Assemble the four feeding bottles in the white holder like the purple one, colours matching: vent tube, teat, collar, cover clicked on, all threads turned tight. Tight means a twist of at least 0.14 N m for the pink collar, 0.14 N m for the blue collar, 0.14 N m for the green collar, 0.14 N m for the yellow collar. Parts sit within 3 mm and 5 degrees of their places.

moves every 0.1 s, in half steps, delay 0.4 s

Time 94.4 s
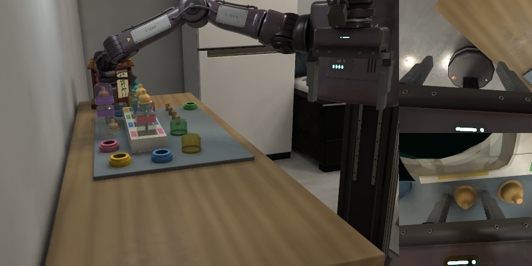C517 R420593581500600500525500403054e499499569 L565542416500600500423500563110e640465430

R504496501
hold
R504496501
hold
hold
R504496501500500500474
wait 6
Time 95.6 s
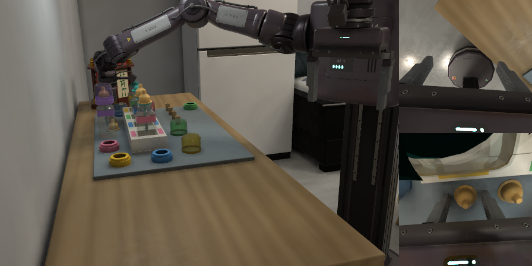C517 R420593581500600500525500403054e500499569 L565542416500600500423500563110e640465430

R503498499500500500494
hold
hold
R504482501
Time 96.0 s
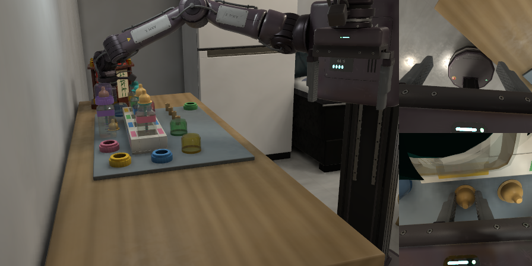C517 R420593581500600500525500403031e500499569 L565542416500600500423500563110e640465430

R504454501
R506424499
R506404499
R511396502
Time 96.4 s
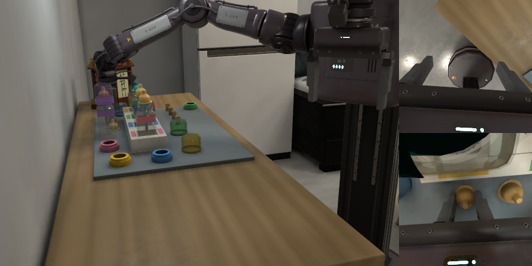C517 R420592581500600500525500403031e500499569 L565542416500600500423500563110e640465430

R521394504
R539400507
R562410512
R577434518
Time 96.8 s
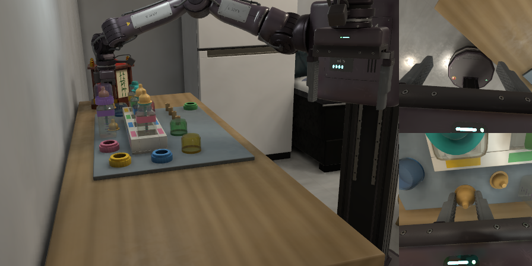C517 R421573581500600500525500403031e503489568 L565542416500600500423500563110e640465430

R582462521
R570488518
R548502511e527488528
R526506505
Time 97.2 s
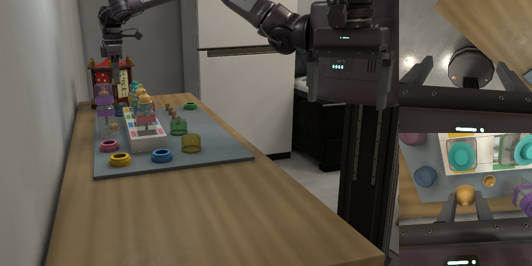C517 R432554583499600500525500403031e514473572 L565542416500600500423500563110e640465430

R511504502
hold
hold
R504506501
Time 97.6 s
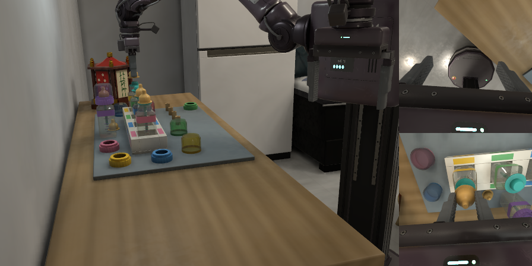C517 R443553586500600500525500403031e522468579 L565542416500600500423500563110e640465430

R504516501
R504522501
R503522499
R503516499
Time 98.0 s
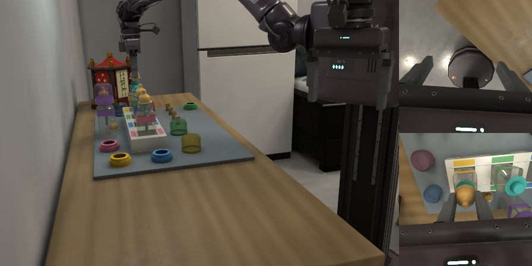C517 R443554586500600500525500403031e522468579 L565542416500600500423500563110e640465430

R503508499
R504502501
hold
hold
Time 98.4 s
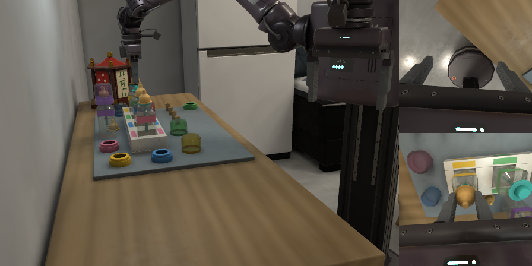C517 R443559586500600500525500403031e521470581 L565542416500600500423500563110e640465430

hold
hold
R502500501502500501523
hold
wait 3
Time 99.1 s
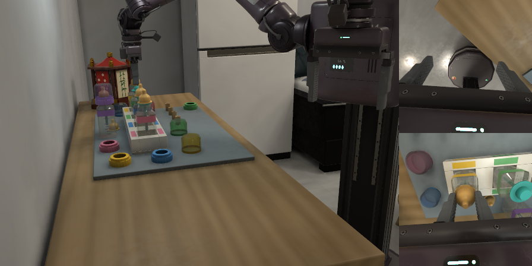C517 R443559586500600500525500403031e521470581 L565542416500600500423500563110e640465430

hold
R503492499
R503468499
R503446499
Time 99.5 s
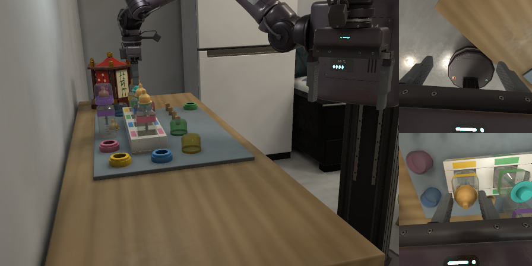C517 R443559586500600501525501403054e521470581 L565542416500600500423500563110e640465430

R498446492500492500500
R491460482500484500500
R477480466500470500500
R466498451500456500500
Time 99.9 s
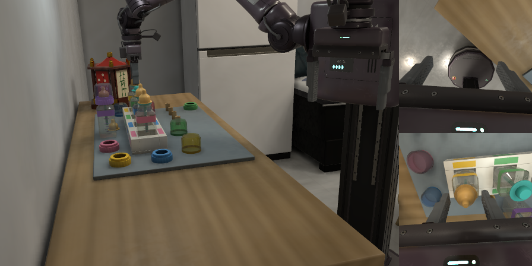C517 R443555586500600501525501403054e523468579 L565542416500600500423500563110e640465430

R460518442500448500500
R456534439500444500500
R458550441500446500500
R463562447499452502500
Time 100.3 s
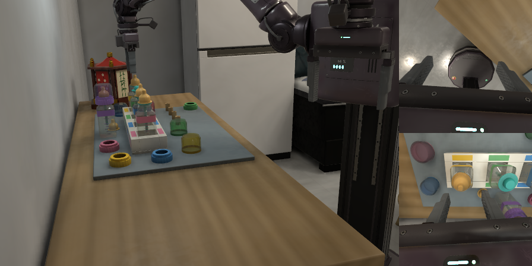C517 R439548581500600501541501409054e519467571 L565542416500600500423500563110e640465430

R473568461499464502500
R484570477499478502500
R494568491
R501562498499498502500
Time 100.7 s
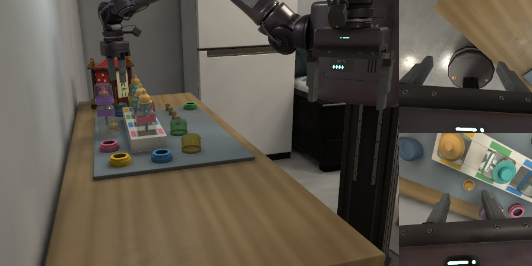C517 R429558567501600501574500433054e511474563 L565542416500600500423500563110e640465430

R503554499
R503542499
R504520501
R504504501
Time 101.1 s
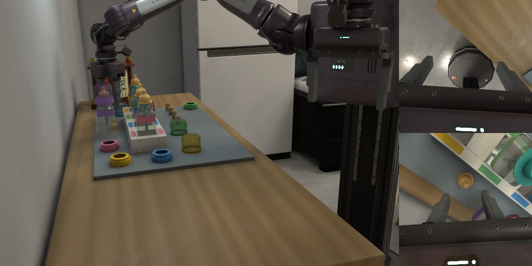C517 R426575563500600501583500445054e506481562 L565542416500600500423500563110e640465430

hold
hold
R502514501
R501530498
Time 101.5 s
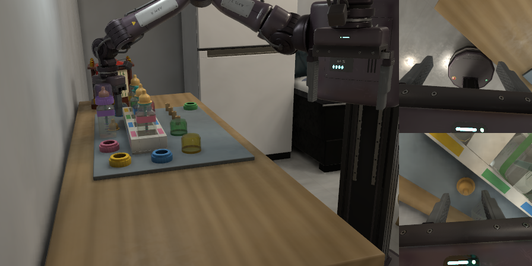C517 R426581563500600501583500445054e505483563 L565542416500600500423500563110e640465430

R503540499
R503540499
R504532501
R503518502
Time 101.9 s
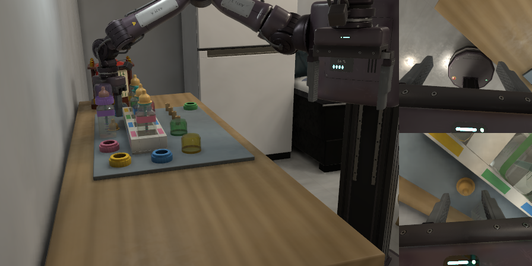C517 R426585563500600500583500445054e503486563 L565542416500600500423500563110e640465430

R503506499
R503500499
hold
hold
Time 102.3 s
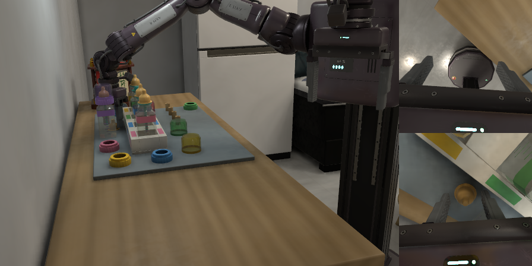C517 R425592563500600501583500445054e502489563 L565542416500600500423500563110e640465430

hold
R503496499500500500474
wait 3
R503498502
hold
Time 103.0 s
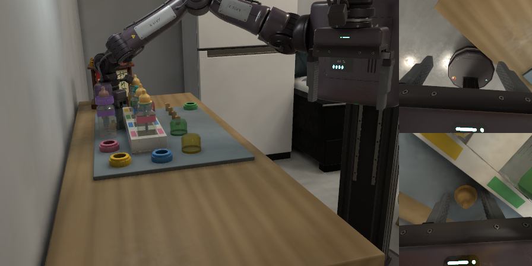C517 R425593563500600500583500445054e502490563 L565542416500600500423500563110e640465430

R504498501500500500494
hold
R503494499
R503476499
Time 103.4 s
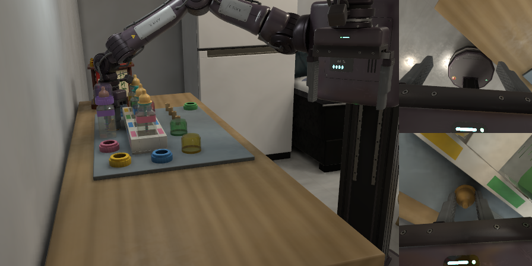C517 R425593563500600501583500445031e502490563 L565542416500600500423500563110e640465430

R503454499
R504436501499500502500
R504424501
R504416501
R504412501
R514412500
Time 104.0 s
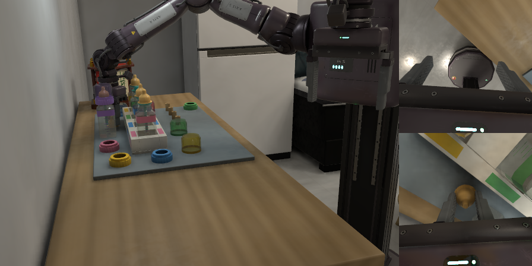C517 R425586563500600500583500445031e504485563 L565542416500600500423500563110e640465430

R529416500
R552428501
R572440500e552448523
R582460500e551458539
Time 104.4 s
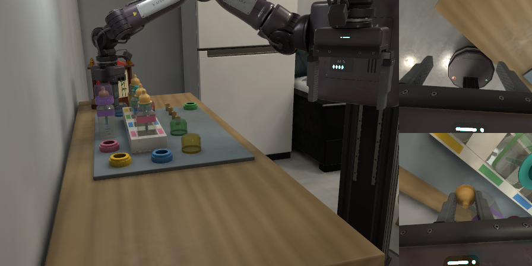C517 R426566562499600500583500445031e509476562 L565542416500600500423500563110e640465430

R580480498499500497500e543474543
R559496498e527488535
R537504498e512498522
R518504498
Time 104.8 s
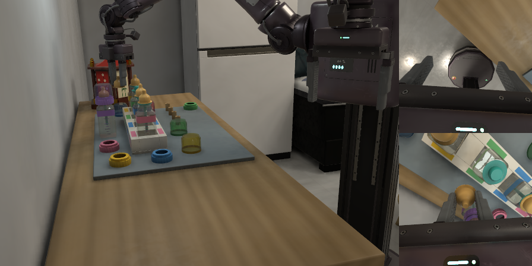C517 R438554562499600500583501444031e521464568 L565542416500600500423500563110e640465430

hold
hold
R503498502
R503500502
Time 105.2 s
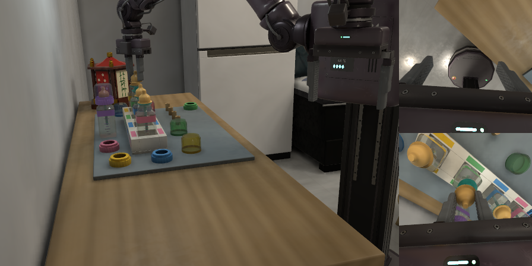C517 R449553562500600500583500444031e526462575 L565542416500600500423500563110e640465430

R502508501
R503516499e489514509
R503522499e486518514
R502522501e487518513
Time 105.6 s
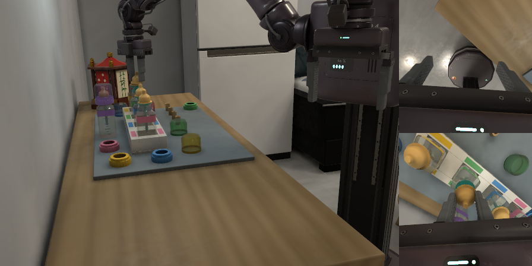C517 R449553562500600500583500444031e526462575 L565542416500600500423500563110e640465430

R503516502e489516509
R504508501e490512508
Re493508503
R503500499
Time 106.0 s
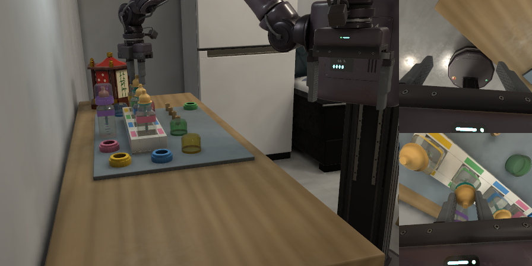C517 R449558562500600500583500444031e524465578 L565542416500600500423500563110e640465430

hold
hold
R503500499500500500540
R503500499500500500540
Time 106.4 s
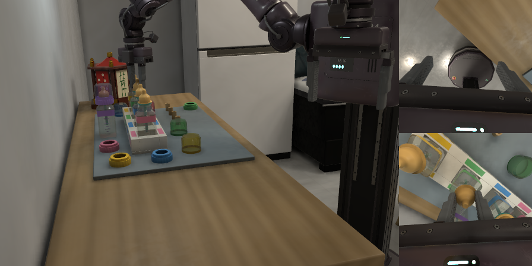C517 R449559563500600500583500444031e523467579 L565542416500600500423500563110e640465430

R503500499499500502540
R503500499499500502540
R503500499500500500540
R503498502500500500526
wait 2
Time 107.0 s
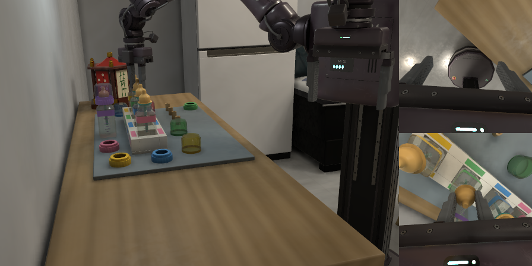C517 R449559562500600500583500444039e524467579 L565542416500600500423500563110e640465430

R502488494500496500500
R497468483500488500500e493496486
R491454463500476500500e488498478
R486450442500460500500e480502462
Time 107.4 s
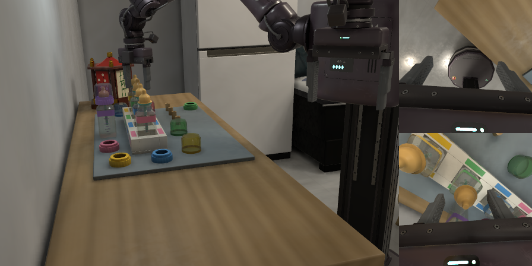C517 R449559563500600500583500444073e524467579 L565542416500600500423500563110e640465430

R481456427502448501500e471506449
R478468418502442501500e466512443
R477486415500438500500e464514435
R476504414498438499500e467516430
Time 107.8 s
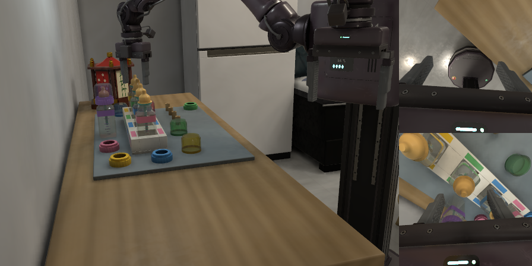C517 R447551555500600500592500461073e522466575 L565542416500600500423500563110e640465430

R475520416500438500500e467522430
R475536416499438502500e469528431
R476552417499440502500e471534435
R479562423499444502500
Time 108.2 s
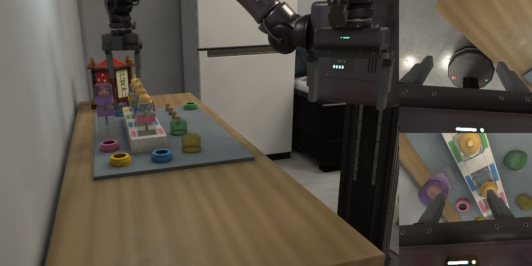C517 R442548538500600500600500500073e515468562 L565542416500600500423500563110e640465430

R485568437499456502500
R490572457499470502500
R494572479499484502500
R499568494
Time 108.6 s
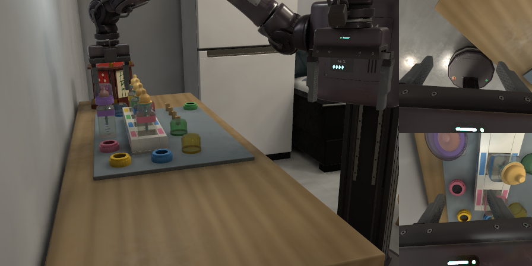C517 R435559518500600500587500550073e509475548 L565542416500600500423500563110e640465430

R502558501
R502548501
R502532501500500500500
R503512499
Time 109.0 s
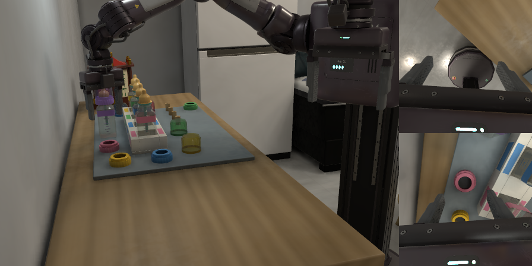C517 R433574511500600500579500562073e505482544 L565542416500600500423500563110e640465430

hold
hold
hold
hold
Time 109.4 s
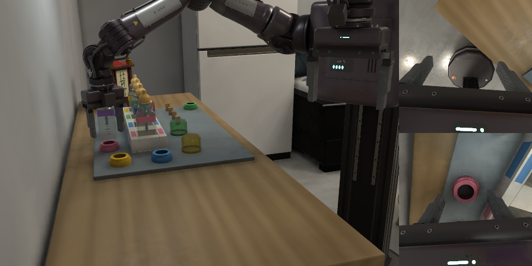C517 R433583512500600500578500562073e503486543 L565542416500600500423500563110e640465430

hold
R502498501
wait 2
R506506499
R508518498
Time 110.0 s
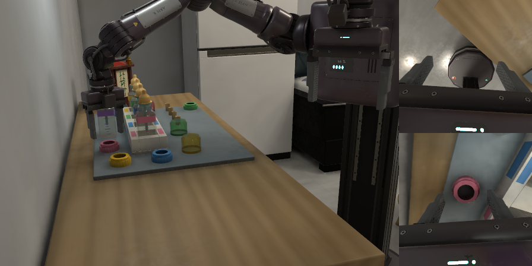C517 R433583512500600500579500562073e503486543 L565542416500600500423500563110e640465430

R506530499
R503536499
R502530501
R503520502
R504508501
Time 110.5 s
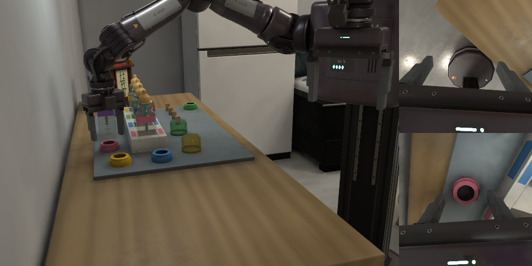C517 R433587511500600500578500562073e502488543 L565542416500600500423500563110e640465430

hold
hold
hold
R502496501499500502479
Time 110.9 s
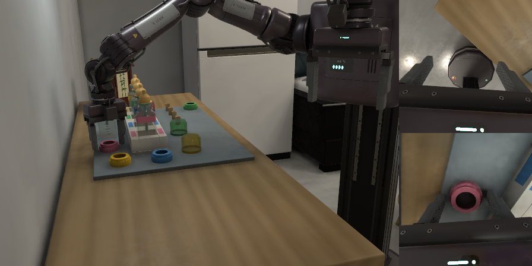C517 R433593511500600500579500562073e501490543 L565542416500600500423500563110e640465430

hold
R503498499500500500500
hold
hold
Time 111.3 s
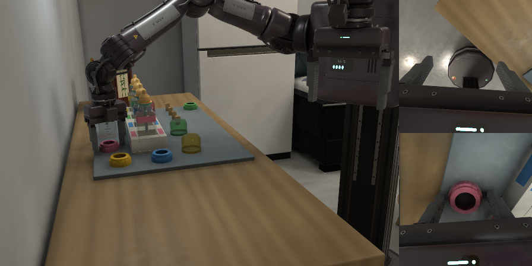C517 R433593511500600500579500562073e501490543 L565542416500600500423500563110e640465430

R503496502
hold
hold
R503484499500500500494
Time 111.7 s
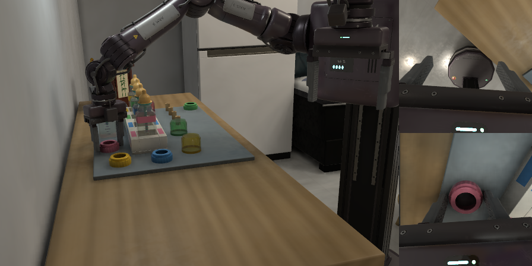C517 R433593511500600500578500562056e501490543 L565542416500600500423500563110e640465430

R503462499
R504438501e509480501
R504420501
R508408503500498500500
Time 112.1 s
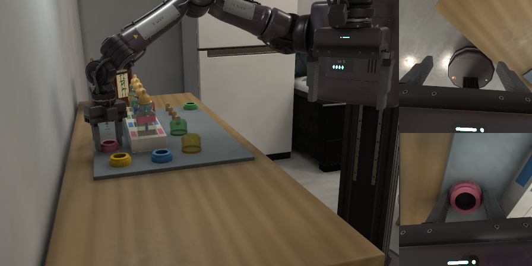C517 R433592511500600500579500562055e501490543 L565542416500600500423500563110e640465430

R515402503500494500500
R528400502500488500500
R541402503502482501500
R552410506503474499500e539450517
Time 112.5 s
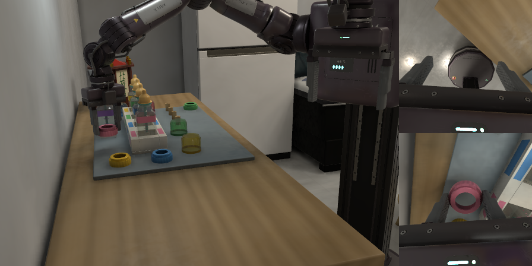C517 R434573511500600499578501563055e505482545 L565542416500600500423500563110e640465430

R558420507501472498500e531462526
R560440507501470498500e528470531
R560464507501470498500
R559482506501470498500
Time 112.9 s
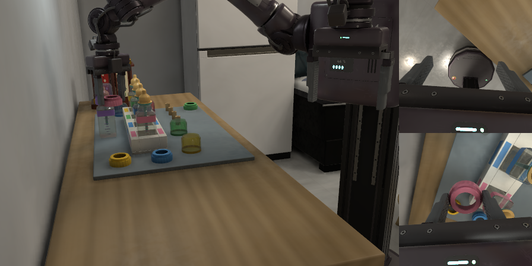C517 R443552512499600500567501575055e514469548 L565542416500600500423500563110e640465430

R557494505500472500500
R545504504500478500500
R531508504500486500500
R518508502500492500500
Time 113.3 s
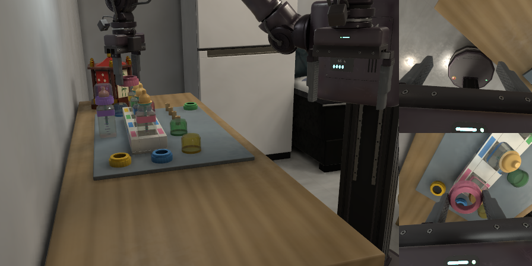C517 R455546513499600500548500588055e520462557 L565542416500600500423500563110e640465430

hold
hold
hold
hold
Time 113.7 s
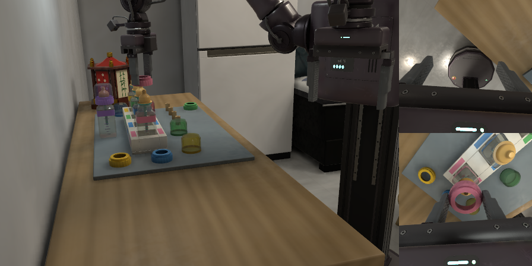C517 R461547514499600500539500592055e523461562 L565542416500600500423500563110e640465430

R503512499
R503528499
R503546499
R503554499
R503546499
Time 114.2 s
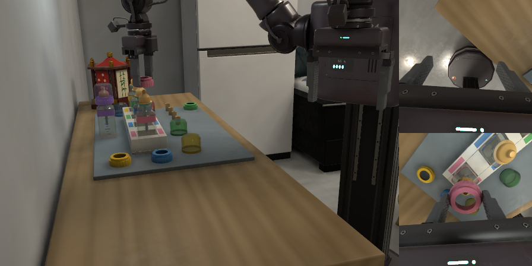C517 R461548514499600500539500592055e523461562 L565542416500600500423500563110e640465430

R504530501
R504516501
R502508501500508500500
R502504501500544500500
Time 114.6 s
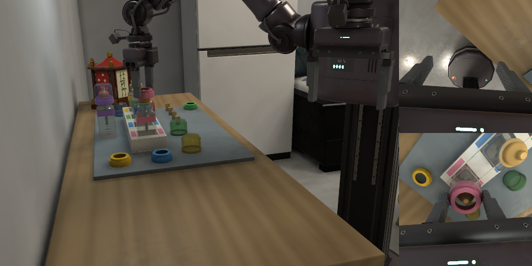C517 R461559514500600500539500592055e519465563 L565542416500600500423500563110e640465430

R502504501500584500500e479526513
R502504501498602499500
R502504501498606499500
R504504501500608500500
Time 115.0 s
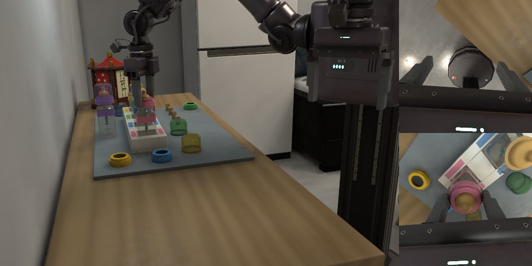C517 R461561514499600500552500585055e517466563 L565542416500600500423500563110e640465430

R504504501500608500500
R503504499498606499500
R502504501498606499500
R503504502500606500500e490512501
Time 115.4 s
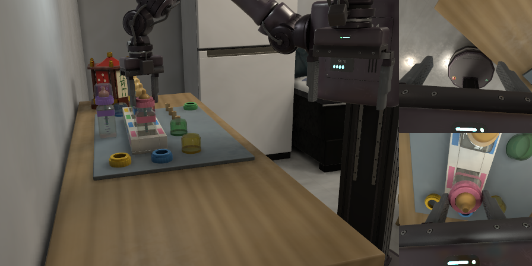C517 R461562514500600500597500524055e513472567 L565542416500600500423500563110e640465430

R504504501500608500500
R503504499500608500500e496504495
R502504501498606499500e497502493
R502504501498606499500e499500494
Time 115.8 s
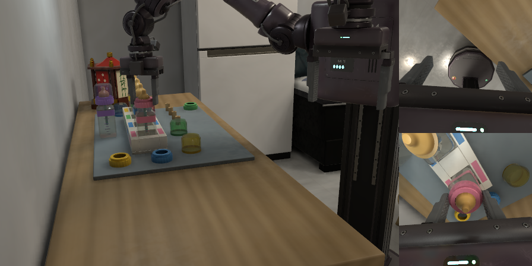C517 R461562514500600500590500456055e511475569 L565542416500600500423500563110e640465430

R502504501498606499500
R502504501498606499500e497504498
R502504501498608499500
R503504499500608500500e498502496
